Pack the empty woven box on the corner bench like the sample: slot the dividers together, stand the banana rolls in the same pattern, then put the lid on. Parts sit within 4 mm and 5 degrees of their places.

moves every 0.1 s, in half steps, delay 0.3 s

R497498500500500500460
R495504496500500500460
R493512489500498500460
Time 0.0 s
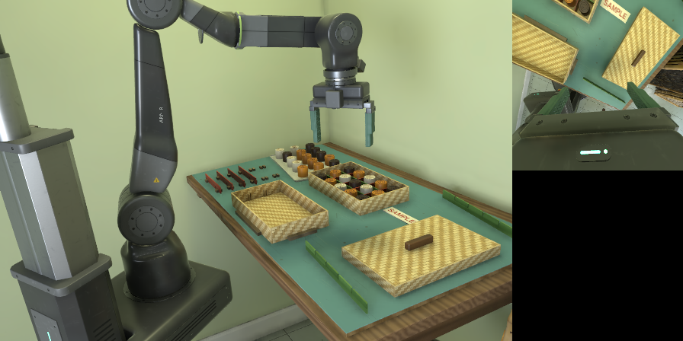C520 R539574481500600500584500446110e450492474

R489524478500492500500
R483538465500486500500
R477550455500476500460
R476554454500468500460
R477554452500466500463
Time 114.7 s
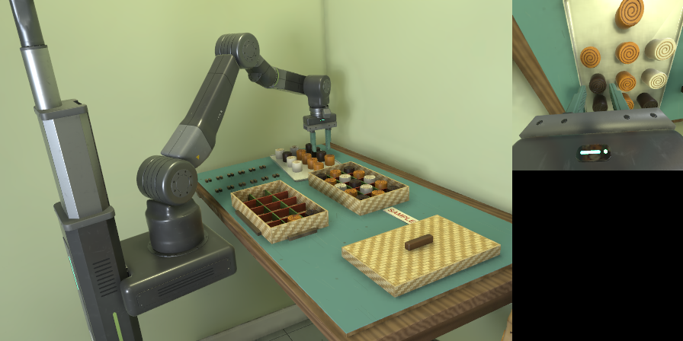C520 R546626632500600500403500475043e482527578

hold
R498496496
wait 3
R499508502
R496518505500500500491
R497516503
R497510500
R498504499
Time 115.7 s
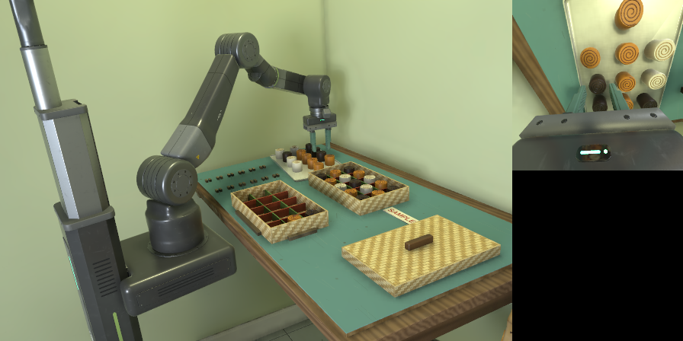C520 R546627632500600500403500475043e483528578

hold
hold
hold
hold
hold
R498490499
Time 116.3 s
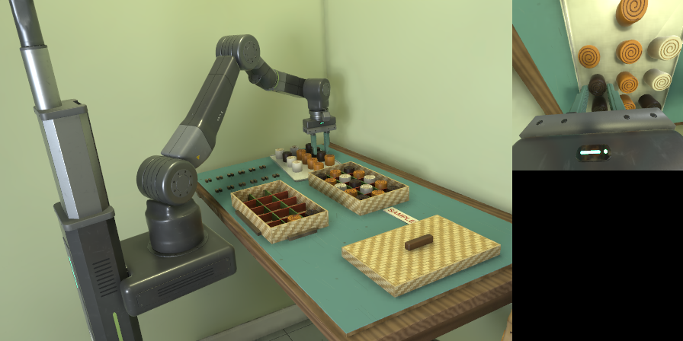C520 R546629632500600500403500475034e483528579

R500476497
R500454497
R497438495
R493432481
R485438462500502500500
R477452434500506500500
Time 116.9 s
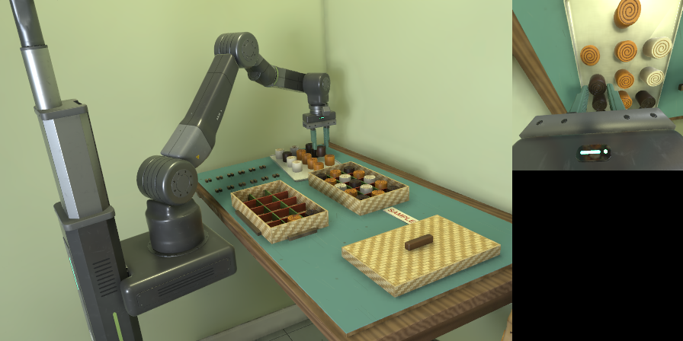C520 R546620632500600500403500475034e481525576

R468466413500510500500
R464478402500512500500
R462486401499514502500
R462492401499514502500
R462496401500514500500
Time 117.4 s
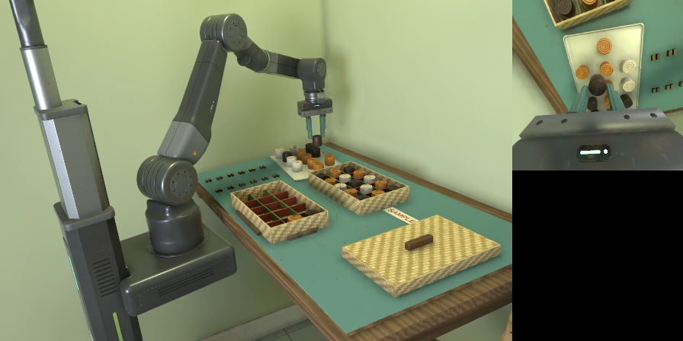C520 R539609613500600501402500481034e473510562

R462498401498516499500
R462498401498516499500
R464498402499514502500
R461498403499514502500
R461500403500514500500
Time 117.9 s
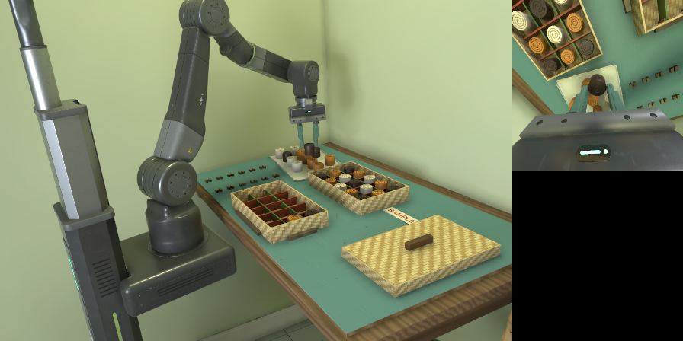C520 R530608586500600500400501496034e463499545

R462498401500514500500
R462498401499514502500
R463498404497516500500
R463498404498516499500
R462498401500514500500
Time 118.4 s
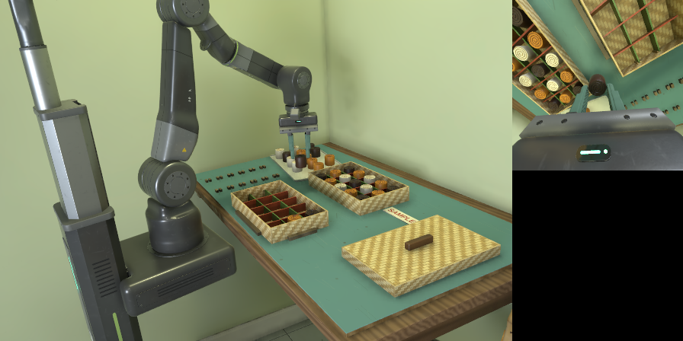C520 R520608558500600501400499510034e453493529

R462500401500514500500
R463500404497514500500
R463500404497514500500
R464502402499514502500
R464508402500514500500
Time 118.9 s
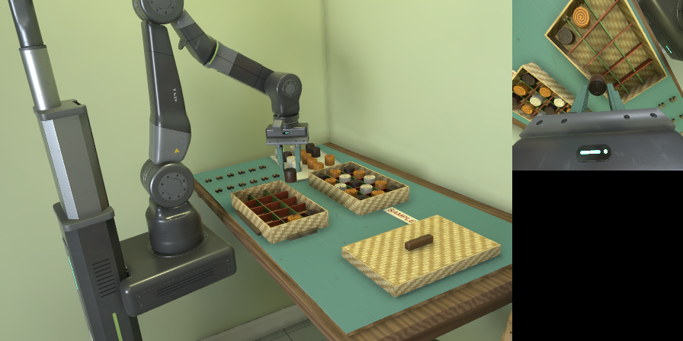C520 R510608531500600500403500524034e441490518

R466514407498512499500
R470522418497508500500
R475530433
R485532459499502502500
R495530481
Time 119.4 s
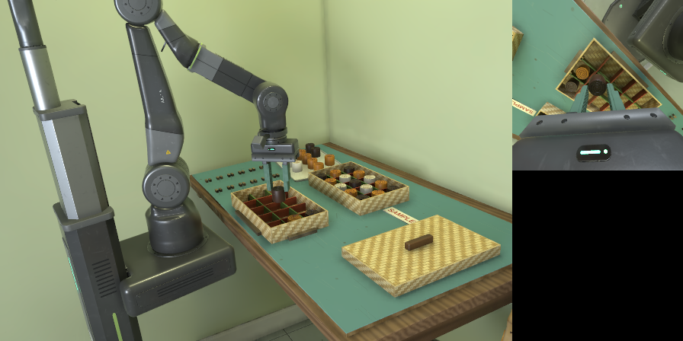C520 R501611505500600501406500535034e434490514

R499520494
R500510500
hold
hold
hold
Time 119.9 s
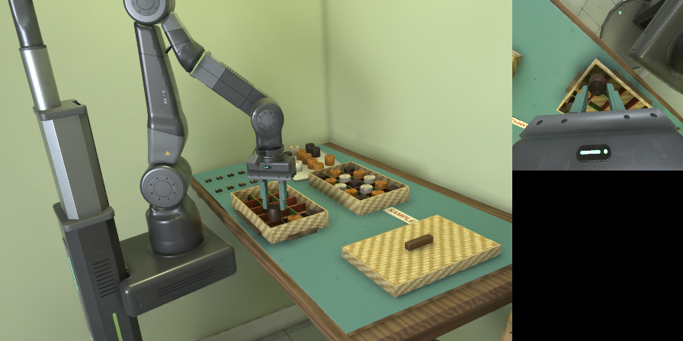C520 R499618499500600500407500536034e440490514

hold
hold
R500500503
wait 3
R500510500
R500522500
R500532500
R499540502
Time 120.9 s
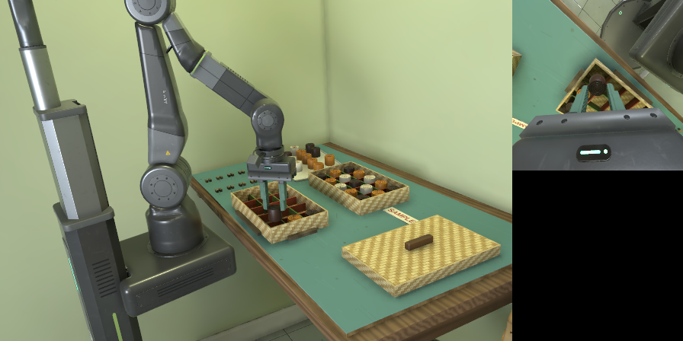C520 R499619499500600500407500536034e442490514

R499536502
R500524500
R498512499
R499506502500500500503
R499502502
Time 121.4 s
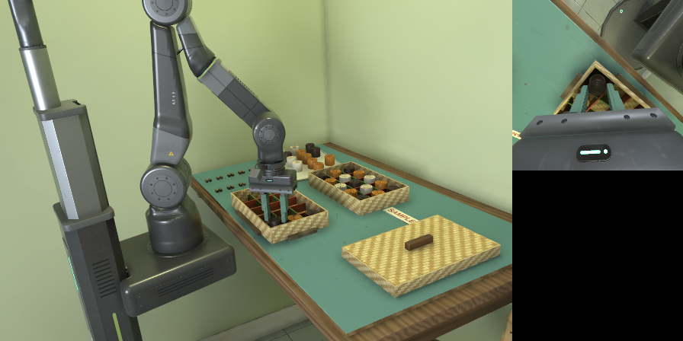C520 R499628499499600500407499536034e452492514

hold
hold
hold
hold
R500488500
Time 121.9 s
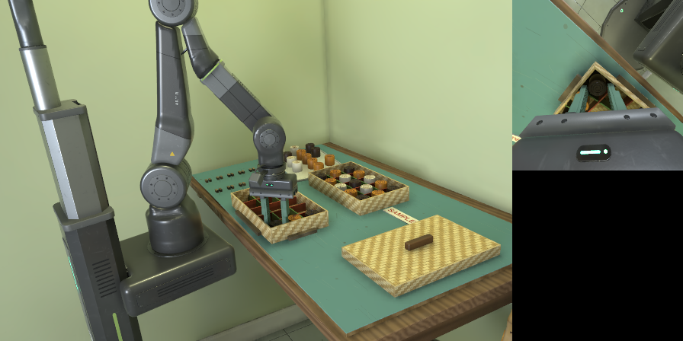C520 R499629499499600500407499536037e453492514

R499476502
R501458506
R504442514500500500506
R513440537
R526448563
R536464582500498500500
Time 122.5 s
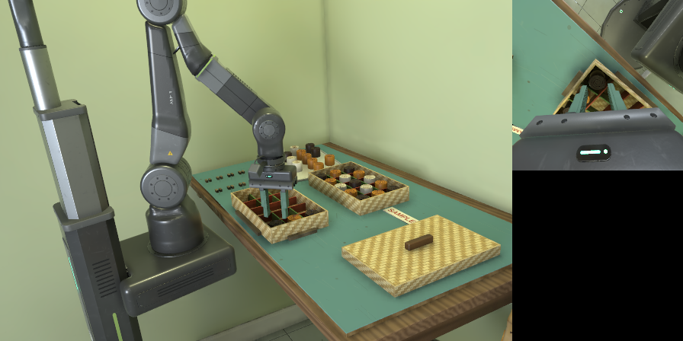C520 R500622500500600500407500536037e447491514

R540478590
R541488594500498500500
R540494596
R539498597
R542500597503498500500
